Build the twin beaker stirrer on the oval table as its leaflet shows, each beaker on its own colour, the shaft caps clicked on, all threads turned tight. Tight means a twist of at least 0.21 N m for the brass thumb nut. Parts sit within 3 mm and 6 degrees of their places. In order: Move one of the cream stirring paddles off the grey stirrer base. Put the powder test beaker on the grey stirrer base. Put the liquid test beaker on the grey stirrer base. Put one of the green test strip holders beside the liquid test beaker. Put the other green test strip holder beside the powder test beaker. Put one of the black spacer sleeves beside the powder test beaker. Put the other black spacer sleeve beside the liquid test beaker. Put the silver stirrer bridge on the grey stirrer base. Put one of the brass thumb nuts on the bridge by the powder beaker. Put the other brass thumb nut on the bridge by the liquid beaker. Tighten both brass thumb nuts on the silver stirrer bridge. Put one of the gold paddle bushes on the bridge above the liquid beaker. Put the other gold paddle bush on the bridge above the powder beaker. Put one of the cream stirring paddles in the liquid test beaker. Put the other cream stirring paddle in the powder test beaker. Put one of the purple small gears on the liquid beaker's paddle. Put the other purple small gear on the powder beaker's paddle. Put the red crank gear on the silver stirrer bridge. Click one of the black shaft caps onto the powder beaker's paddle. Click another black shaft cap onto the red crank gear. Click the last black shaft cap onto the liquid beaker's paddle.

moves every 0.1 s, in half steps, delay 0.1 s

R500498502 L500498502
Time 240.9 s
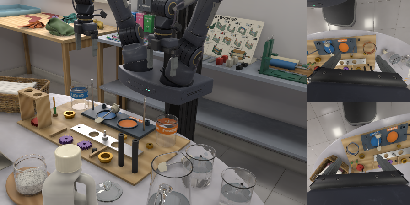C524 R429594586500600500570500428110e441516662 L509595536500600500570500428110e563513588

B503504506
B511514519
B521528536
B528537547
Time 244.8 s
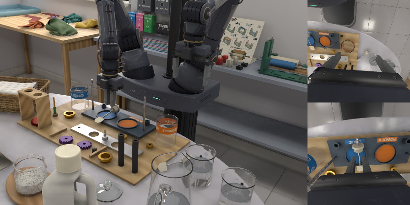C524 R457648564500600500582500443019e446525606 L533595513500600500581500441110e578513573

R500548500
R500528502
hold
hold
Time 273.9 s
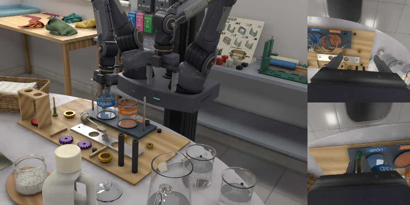C524 R447645583491599488581500441018e436519626 L513606520500600500581500441097e569514563

R496432504 L594500433
R488432507 L578500444
R467430514 L550498464
R442424524 L523498484
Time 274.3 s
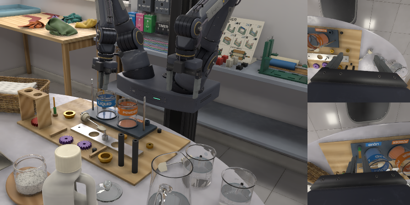C524 R444631584491599488581500441018e438515644 L529606508500600500581501441097e572514565

R418424526498500500503
R403434517496500502500
R392452500496500504504
R386476480 L500500502
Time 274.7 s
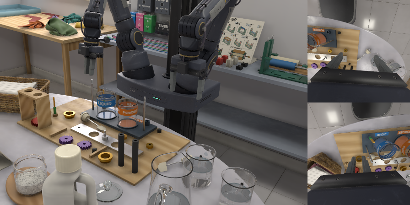C524 R428618587491599486581499441018e443514657 L530606507500600500581500441097e572514565

R389502460498498504500
R396526445
R415550436496500504500
R435568428
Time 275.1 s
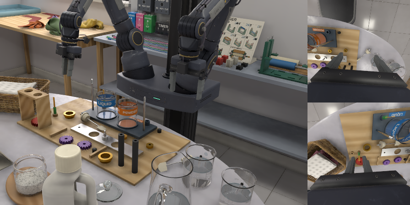C524 R404621576489598484581500441022e432518646 L530606507500600500581500441097e572514565

R455570433496500504503
R470562444
R483540465
R495518484
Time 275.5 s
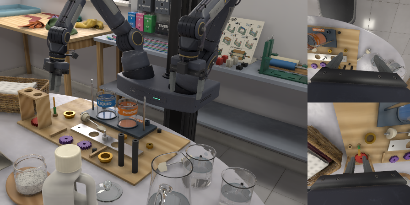C524 R397633565488598483581500441025e424525634 L530606507500600500581500441097e572514565

hold
R502498500
hold
hold
hold
